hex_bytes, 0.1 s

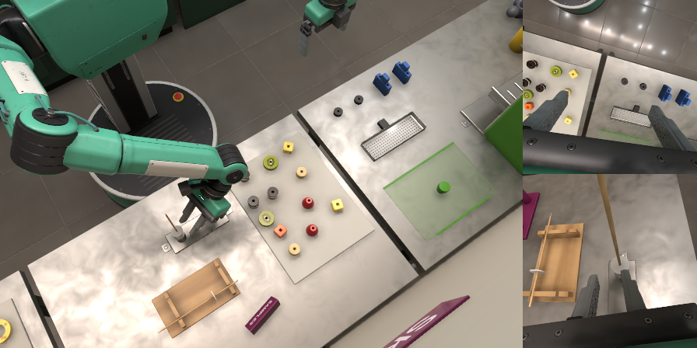R -159 1045 301, -49 74 -45, -67 1 74, 30. L 160 814 688, 0 100 0, 78 0 63, 110. Base. Camera 1936, 2 92 39, 100 -2 0

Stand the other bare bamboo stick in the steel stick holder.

80B787825812720817BA7800800800800800800000800800800
